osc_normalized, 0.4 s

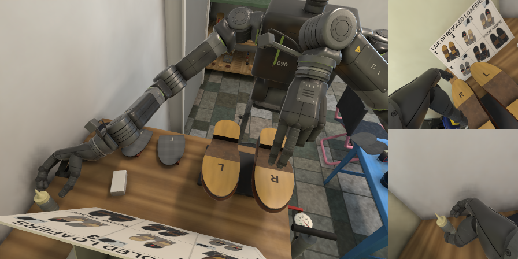R 744 -506 62, 88 1 -48, 1 -100 0, 46, tips 15 17 124, 24 77 125, 6 78 125, -10 41 66, -22 39 59. L 530 -20 231, 0 0 -100, -100 0 0, 96, tips 15 12 123, 23 -106 124, 6 -106 125, -10 -40 66, -21 -39 60. Base. Camera 907 -87 578, -68 -23 -70, -36 93 4

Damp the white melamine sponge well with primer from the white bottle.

[0.147, -0.005, -0.102, 0.005, 0.001, -0.016, -0.04, 0.000, 0.000, 0.000, 0.000, 0.000, 0.000, 0.000, 0.000, 0.000, 0.000, 0.000, 0.000, 0.000, 0.000, 0.000, 0.000, 0.000, 0.000, 0.000, 0.000, 0.000, -1.00, 0.000, 0.000, 0.000, 0.000, 0.000, 0.000, 0.000, 0.000, 0.000, 0.000, 0.000, 0.000, 0.000, 0.000, 0.000, 0.000, 0.000, 0.000]
